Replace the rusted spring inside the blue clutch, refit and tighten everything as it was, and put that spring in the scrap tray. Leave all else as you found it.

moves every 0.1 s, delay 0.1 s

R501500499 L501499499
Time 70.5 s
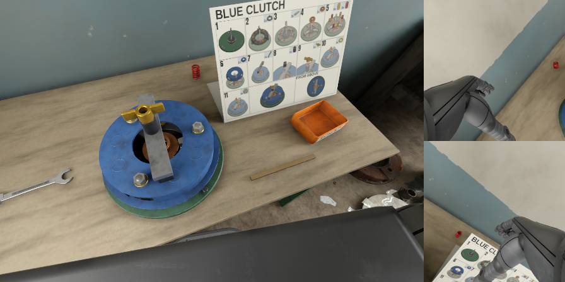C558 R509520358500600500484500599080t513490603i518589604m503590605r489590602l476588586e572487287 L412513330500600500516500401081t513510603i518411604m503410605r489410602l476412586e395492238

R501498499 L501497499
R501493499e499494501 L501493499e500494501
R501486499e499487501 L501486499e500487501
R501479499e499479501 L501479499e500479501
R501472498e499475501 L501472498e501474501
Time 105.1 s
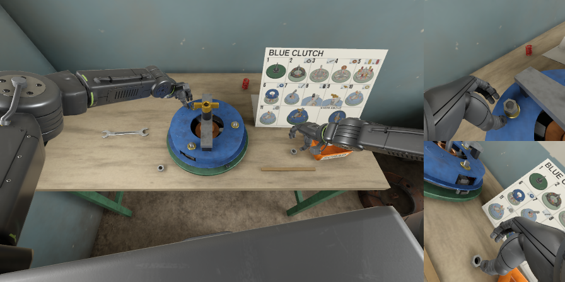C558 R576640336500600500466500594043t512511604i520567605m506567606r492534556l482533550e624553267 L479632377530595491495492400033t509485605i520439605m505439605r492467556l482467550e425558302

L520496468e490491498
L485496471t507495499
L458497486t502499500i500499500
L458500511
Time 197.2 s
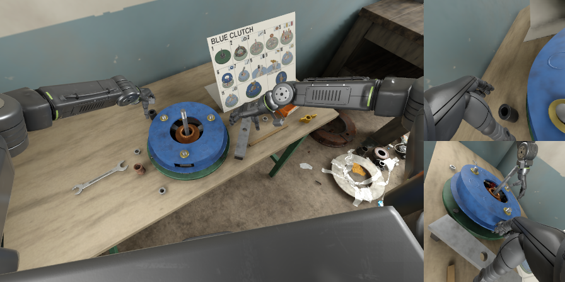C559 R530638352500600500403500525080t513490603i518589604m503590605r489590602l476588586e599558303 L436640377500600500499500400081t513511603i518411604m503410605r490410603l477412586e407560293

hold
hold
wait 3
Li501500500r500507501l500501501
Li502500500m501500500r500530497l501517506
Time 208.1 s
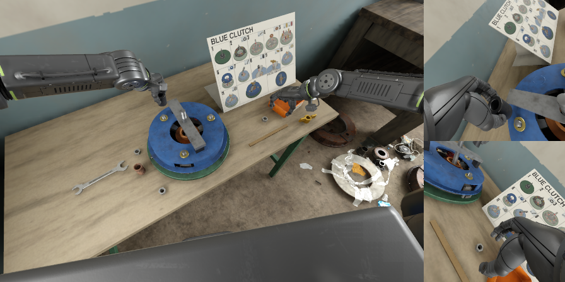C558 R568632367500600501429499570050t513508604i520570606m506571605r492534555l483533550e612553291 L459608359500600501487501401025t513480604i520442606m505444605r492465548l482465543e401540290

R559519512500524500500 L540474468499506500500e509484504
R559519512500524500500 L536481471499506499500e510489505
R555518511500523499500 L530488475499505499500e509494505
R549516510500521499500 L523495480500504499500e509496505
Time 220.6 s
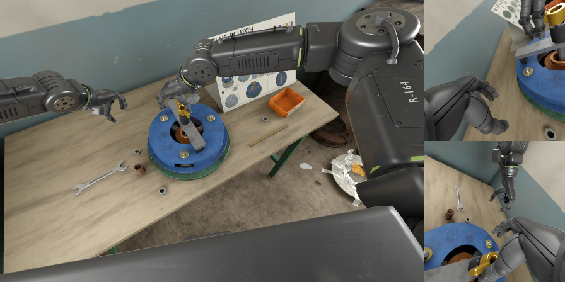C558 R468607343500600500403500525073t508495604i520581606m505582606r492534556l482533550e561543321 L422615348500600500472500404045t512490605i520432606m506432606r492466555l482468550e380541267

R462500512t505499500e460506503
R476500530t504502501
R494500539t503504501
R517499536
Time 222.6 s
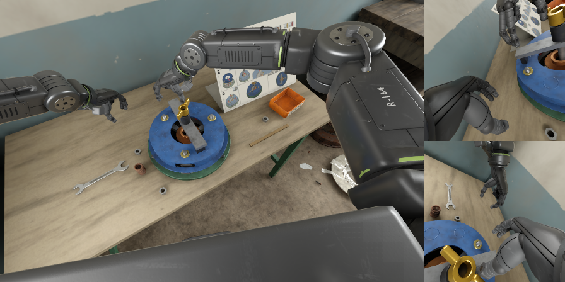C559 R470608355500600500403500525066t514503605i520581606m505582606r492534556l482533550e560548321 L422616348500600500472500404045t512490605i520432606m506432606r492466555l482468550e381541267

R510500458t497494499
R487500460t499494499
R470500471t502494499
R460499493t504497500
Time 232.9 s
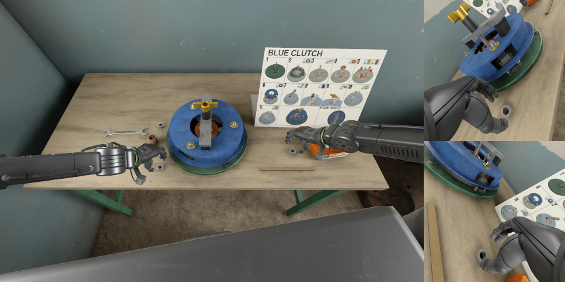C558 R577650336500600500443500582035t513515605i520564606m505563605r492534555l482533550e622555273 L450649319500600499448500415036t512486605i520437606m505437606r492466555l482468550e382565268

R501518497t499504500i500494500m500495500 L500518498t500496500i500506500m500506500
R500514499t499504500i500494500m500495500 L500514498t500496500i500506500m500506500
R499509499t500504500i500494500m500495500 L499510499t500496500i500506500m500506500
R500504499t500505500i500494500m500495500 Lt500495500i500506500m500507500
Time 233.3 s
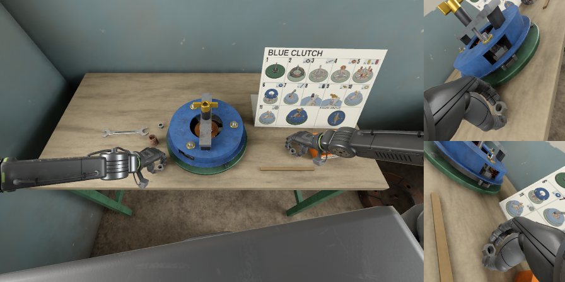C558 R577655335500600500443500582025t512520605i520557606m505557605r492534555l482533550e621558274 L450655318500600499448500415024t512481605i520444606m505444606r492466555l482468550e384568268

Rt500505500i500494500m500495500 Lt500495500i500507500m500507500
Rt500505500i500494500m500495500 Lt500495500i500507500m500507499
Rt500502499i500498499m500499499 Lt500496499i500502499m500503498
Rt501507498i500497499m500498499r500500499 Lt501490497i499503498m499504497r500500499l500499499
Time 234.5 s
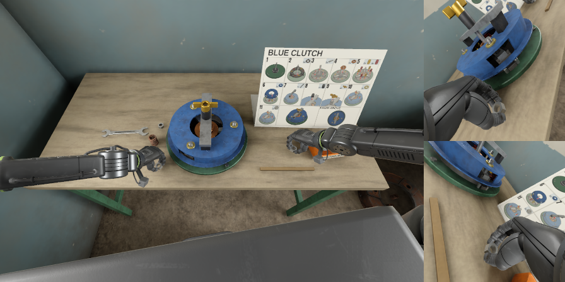C558 R574649336500600500442500581015t513524604i520550605m505553605r492534551l482533546e621556274 L452648319500600500451500413017t513478605i520449606m505449606r492466550l483467545e383566269

R448469514500493500500 L525449509500484500500t500490497r500500498l500499498e509486518
R442470516500492500500 L529452511500482500500t500488497i499505499e515488525
R440470516500492500500r500501498l500501499 L532459512500480500500t500487496i499506498m500507497r500499498e524493532
R440471516500492501500 L534469512500479500500t501486496l500499499e530499535
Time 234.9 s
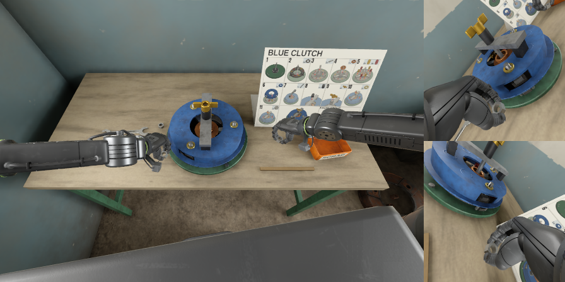C558 R556639342500600500435500576015t513524604i520550605m505553605r492534549l482534544e618555282 L461632323500600499470499405017t512478604i520449605m505449606r492466548l482466544e387562276

R440471516500492501500 L536476512500478500500e536502537
R440470516500492501500 L536481512500477500500r499499499e542502538
R441470516501492500500 L536483512500478500500l500499500e544493538
R446473514501493500500 L531485510501481500500e543486534
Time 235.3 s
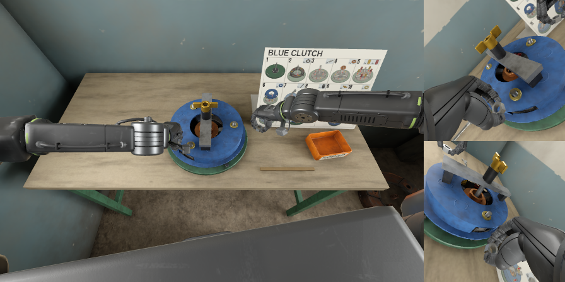C558 R536629347500600499428500570015t513524604i520550605m505553605r492535548l482534544e609554294 L474625327501600499496499400016t512478604i520449605m506448605r491465547l482465543e400562288

R451476512501494500500 L526487508501484500500e538482528
R461481509500495500500 L516492504e525487517
R469485507 L508495501500495500500
R481490504500498500500 Lt501491498i499504499m500506498r500499500
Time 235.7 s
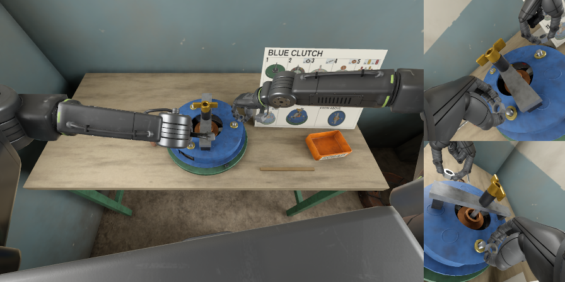C558 R521623351500600499424500565015t513524604i520550605m505553605r492535548l482534544e601551303 L481622329501600500510500401016t512478604i520449605m506448605r491465547l482465543e410557296

hold
hold
hold
hold
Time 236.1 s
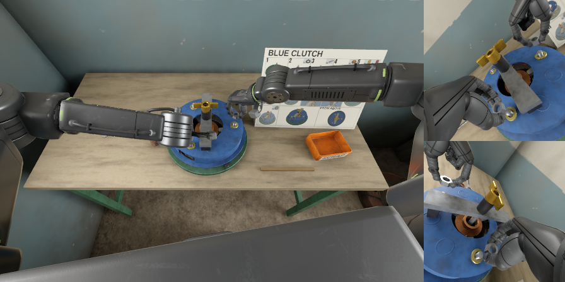C558 R519622352500600500424500565015t513524604i520550605m505553605r492535548l482534544e599551304 L481622329501600499511499401017t513478604i520449605m506448606r491464547l482465543e410557296

hold
R499508497 L499508501e503498502
R498515496 L499516502501500501500e505501503
R498520496 L499520502
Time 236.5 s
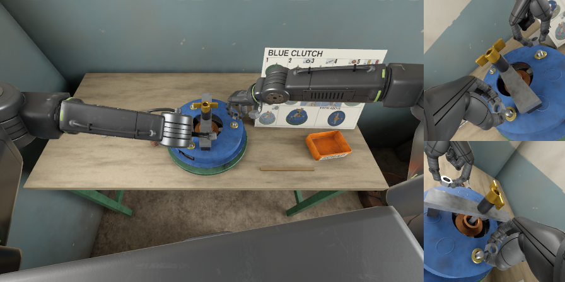C558 R519624352500600500424500565015t513524604i520550605m505553605r492535548l482534544e599552305 L481624330500600500510500401017t513478604i520449605m506448606r491464547l482465543e411556296

R499520497 L499519501
R500517498 L499516500
R500513498500501500500 L499513499500501500500
R499508498500508500500 L500508498500508500500
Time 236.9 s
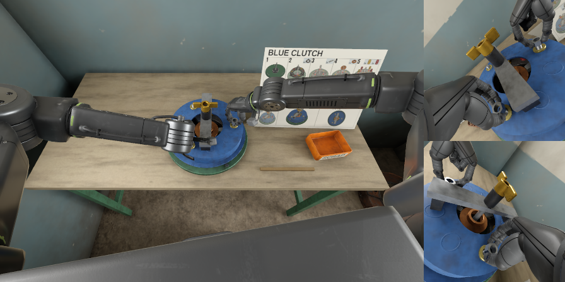C558 R519630351500600500424500565015t513524604i520550605m505553605r492535548l482534544e598555305 L481630330500600500510500401017t513478604i520449605m506448606r491464547l482465543e412560296

R499505498500516500500 L500505498500516500500
R499502498500522500500 L499501498500522500500t500489498
R499499499501524500500 L499499498500523499500e487490494
R500496499501520500500 L499497498500520499500t500487497
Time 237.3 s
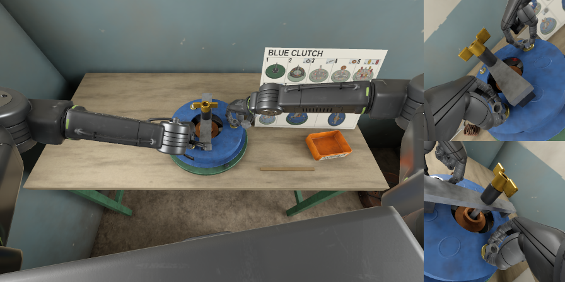C558 R519631351500600499439500579014t512525604i520550605m505555605r492535548l482534544e598559305 L481631330500600500489500401017t513478605i520449605m506449606r491464547l482465543e409558295

R500495499501515500500 L499495498500515499500t499486496i499506498m499507497
Rt502511497i499496499m499490496r499501499l500501499
R500495498500504500500 L500496499501504500500
L500496499
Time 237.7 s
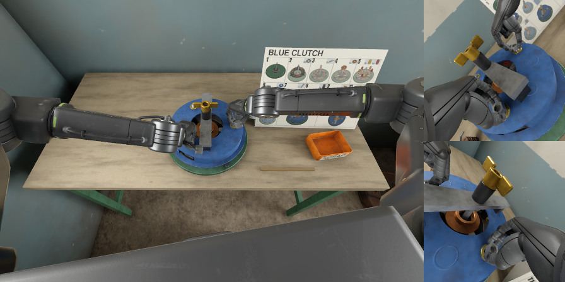C559 R519630351500600500450500586014t514526604i520550605m505554605r491536547l482535543e598561304 L481630330500600500476500403016t514478605i520448605m505449606r491464547l482465543e406556293

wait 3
R500498498t500505499i500498499m500495498 L499498499t499493498i499503499m500504498
R499499498t499500500i500499500m500499500 L498499498500499499500t500501500i500499500m500501500
R496499496500495500500t500499500i500501500m500501500 L492499497499493495500m500499500
R492499494500491500500t500498500i500502500m500501500 L485499496498487490500t500501500i500498500m500498500
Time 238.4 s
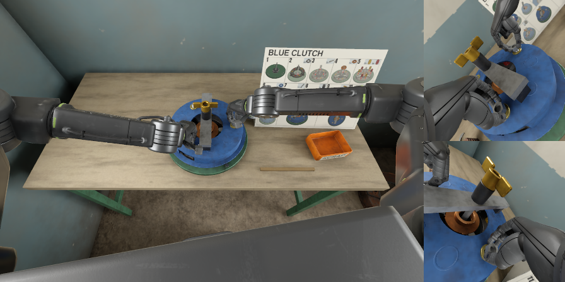C559 R519630351500600500450500587016t513525604i520551605m505556606r491536547l482535543e597561304 L481630330501600501476501403019t514479605i520447605m505448606r491464547l482465543e406557293

R488500492t500498500i500503500m500502500 L479500495497482487500t500502500i500499500m500498500
R487501490t500497500i500503500m500502499 L478502493496481485500t500503500i499500500m500497500e476511480
R494501485t500494500i500509500m500506499r500500502l500499503 L484502486496480485500t499506500i499494499m500491499r500501503l500502502e479513481
R507501483500499500500t500494500m500504499r500499503 L495502481497481485500t499503500l500501502e486515485
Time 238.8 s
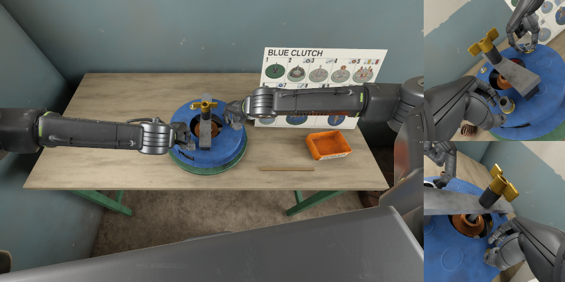C558 R515631349500600500443500582021t513522604i520554605m505559606r491536547l482535543e596561305 L475630329516599498496499400024t514481605i520444606m505445606r491464547l482465543e398560287

R526501497r500499506l501498505 L520501486498484487500i500495500r500503504l500502504e506520500
R538501517l500500503 L541501499498488490500i500499500m500499500r500501504l500500503e528518517
R525501533m500498500l500500502 L537502518499493494500l500500502
R504502536m499491499r500500502l500500501e484495514 L519503530499497497500i501509499r500499503l501500501
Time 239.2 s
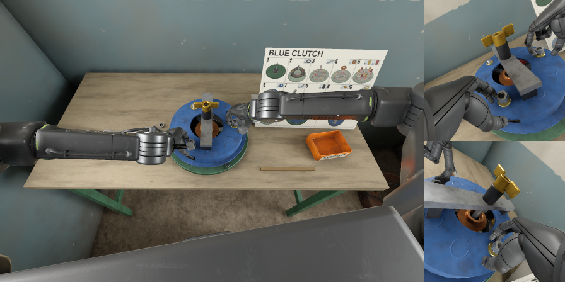C558 R523631350500600500442500581036t513517604i521564606m506568606r491534553l482534548e603560302 L482631327530595500515496401037t513484605i519431606m505436605r492466552l481466547e404566289

R477500514e473502521 L487502523i500505500r500500502l500500501
R461499488m500499500l501500501e475506518 L460499507i500501500r500500502l500500501
R472498467m500501500r500500501e493507504 L461498481l500500501
R495497463 L480497467t495495499
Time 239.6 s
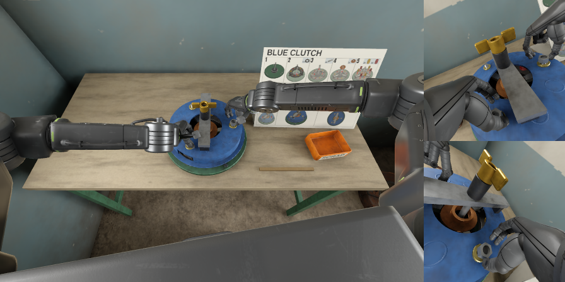C559 R515632353499600499442500582035t510513604i520562605m505561605r491534554l482533549e593561307 L476632332531595500516495401037t517488605i520439605m505438605r492466555l481466548e395564284

R526498484l500500501 L517498473l501500501
R543499511t500501500r500499501 L544499492
R529501531l500499501 L540500517e534505525
R505502536m498493499 L521502530l500501501e522498517
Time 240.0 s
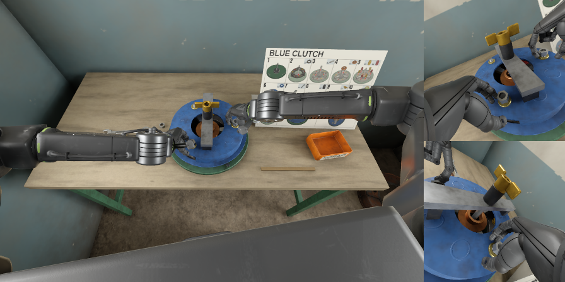C558 R523631350500600500442500582036t513517604i521564606m507568606r491534555l482533550e603559303 L482631327532595501517496402036t513483604i518431606m505436606r492466555l482466549e404567289

R476501514 L486502523e494491498
R459499488 L459500506
R471497467e492506505 L460498481
R495497462e510501492 L480496467
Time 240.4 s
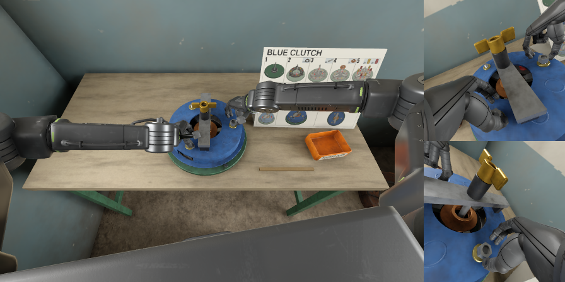C559 R515632353499600499443500582036t508513604i520562605m505561605r491533556l482533550e593561306 L476632332531595500516495401037t516488605i520439605m505438605r492466555l482467550e395565284

R526498484t503503500 L517497473
R543500511 L544499492
R529501531 L540501517e534505525
R505503536 L521503530
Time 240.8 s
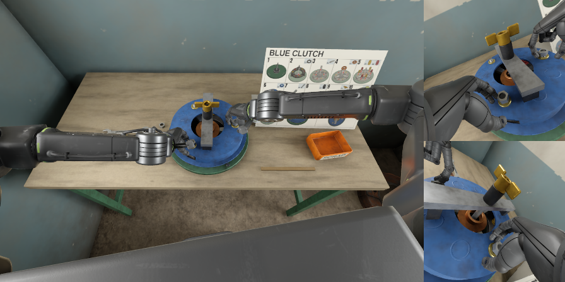C558 R523631350500600500442500582036t513517604i521564606m507567606r491533556l482533550e602559303 L482631327531595501517496402037t512483604i518431606m505436606r492466555l482467550e404568289

R476501514 L487502523
R459499488 L459500506
R471497466 L460498481e468493476
R495497462 L479496467
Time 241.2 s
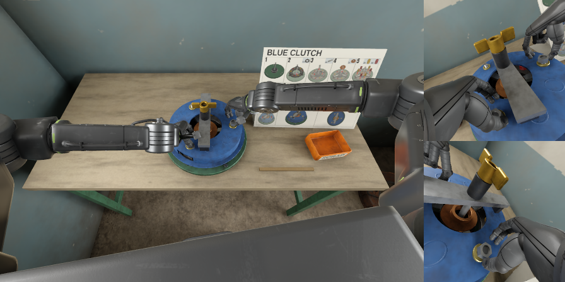C559 R515632353499600499442500582036t508513604i520562605m505561605r491533556l482533550e593561306 L476632332531595500516495401037t516488605i520439605m505438605r492466555l482467550e395566284

R526498484 L517497473
R543500511e522489484 L544499492
R529501531e504489499 L541501517
R505502536e484495514 L521502530
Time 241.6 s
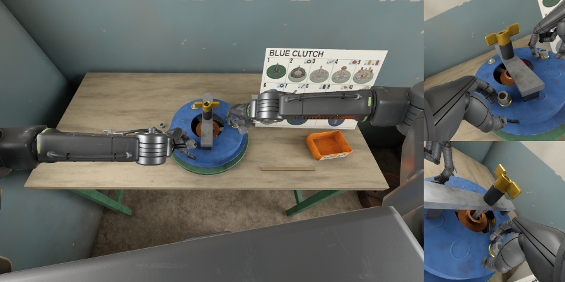C558 R523631350500600500442500582036t513517604i521564606m507568606r491533556l482533550e602559303 L482631327531595501517496402037t512483604i518431606m505436606r492466555l482467550e403568289

R476501514e474503520 L487502523
R459499488e474509518 L459499506
R471498467e493508504 L460498481
R495497462e511504491 L480497467
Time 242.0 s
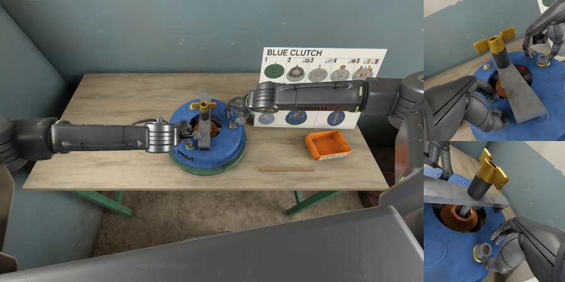C559 R515632353499600499442500582036t508513604i520562605m505561605r491533556l482533550e593560307 L476632332531595500516495401037t516488605i520439605m505438605r492466555l482467550e395566284

R526498484 L517498474
R543500511 L544499492e533509524
R529501532 L540501517
R505502536500501500500 L521502530
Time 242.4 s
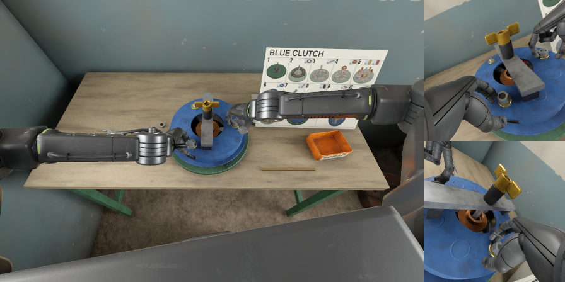C558 R523631350500600500442500582036t513517604i521564606m507568606r491533556l482533550e602558303 L482631327531595501517495402037t512483604i518431606m505436606r492466555l482467550e404568289

R476501514 L486502523
R459499487 L459499506e471490480
R471498466 L460498481e469491477
R495497462 L480497467e481498484
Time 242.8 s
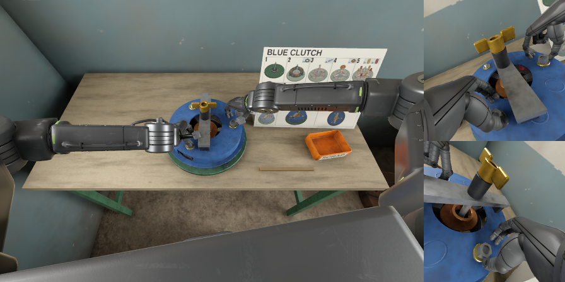C559 R515632353499600499443500582036t508513604i520562605m505561605r491533556l482533550e593561307 L476632332531595500516495401037t516488605i520439605m505438605r492466555l482467550e395566284

R526498485 L517498473e508507505
R543499511 L544499492e532511523
R528501531 L540500517
R505502536 L521502530
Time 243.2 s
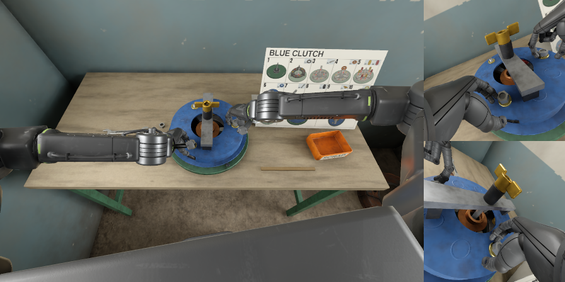C558 R523631350500600500442500582036t513517604i521564606m507567606r491533556l482533550e602559303 L482631327531595501517496402036t512483604i518431606m504436606r492466555l482467550e403568289

R476501514e474503520 L487502523i501505500
R460499488e475505518 L460500506i500501500
R471498467 L460498481
R495497462 L479497467
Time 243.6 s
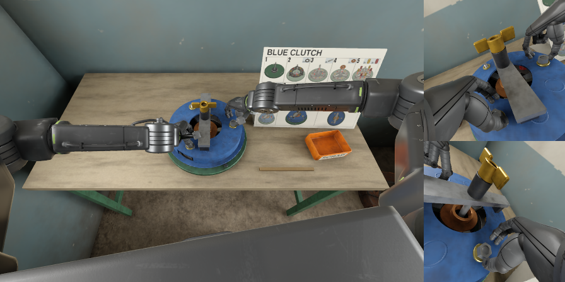C559 R515632353499600499443500582036t508513604i520562605m505561605r491533556l482533550e593560307 L476632332531595500516495401037t517488605i520439605m505438605r492466555l482467550e395566284

R525498484 L516498473e510506506
R543500510 L544499492
R529501531 L541501517
R505502536 L521502530
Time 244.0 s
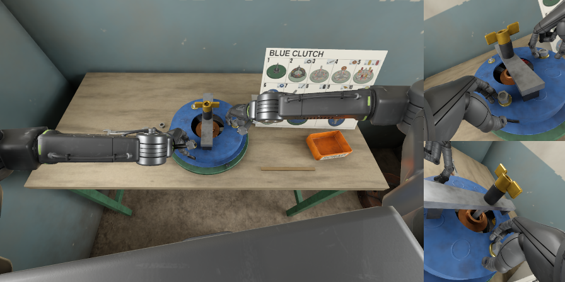C558 R523631350500600500442500582036t513517604i521564606m507568606r491533556l482533550e602559303 L482632327531595501517496402036t512483604i518431606m504436606r492466555l482467550e403568288

R476501514 L487502523i501505500
R459499488e474507518 L459500506i500501500e471489481
R471498467e492506505 L460498481
R495497462 L480497467
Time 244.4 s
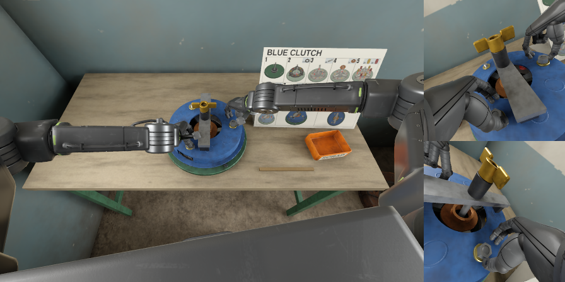C559 R515632353499600499443500582036t508513604i520562605m505561605r491533556l482533550e593560307 L476632332531595500516495401037t517488605i520439605m505438605r492466555l482467550e395566284

R526498484 L517497473
R543500511 L544499492
R529501532 L540500517e534505525
R505503536 L521502530
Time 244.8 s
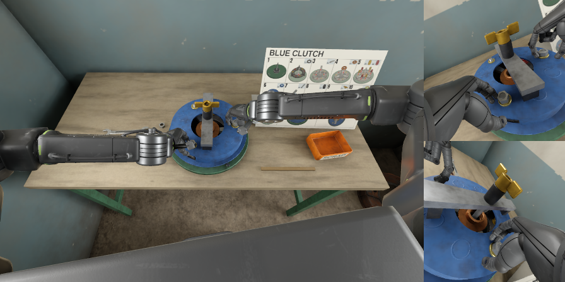C558 R523631350500600500442500582036t513517604i521564606m507567606r491533556l482533550e602559303 L482632327531595501517496402036t512483604i518431606m504436605r492466555l482467550e403569288

R476501514 L487503523i501505499
R459499487e475506518 L459500506i501501500
R471497467 L460498482
R495496463 L479496468e481498484
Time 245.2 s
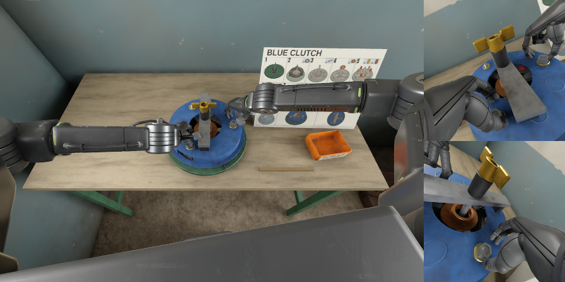C559 R515633353499600499443500582036t508513604i520562605m505561605r491533556l482533550e592560307 L476633332531595500516495401037t516488605i520439605m505438605r492466555l482467550e395567283

R526498485 L517498474e510505507
R543500511 L544499492
R529501531 L541501517
R505502534500499500500 L521502529i501507499
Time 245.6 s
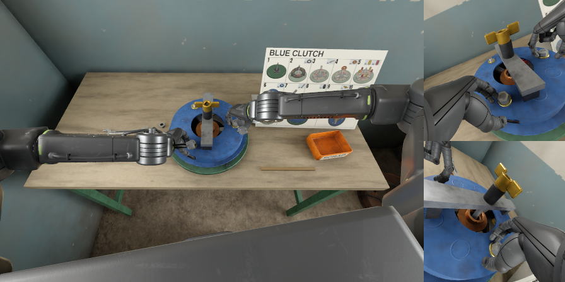C558 R523632350500600500442500582036t513517604i521564606m507567606r491533556l482533550e602558303 L482632327531595501517496402036t512483604i519432606m504437605r492466555l482467550e403569288

R477501512500493500500 L489502520500499502500i500505499e497495499
R462499487500486500500 L463499504501496504500i500501500e479490487
R477497480500481499500 L473497490502494505500
R500496487500480500500 L497497487503493505500
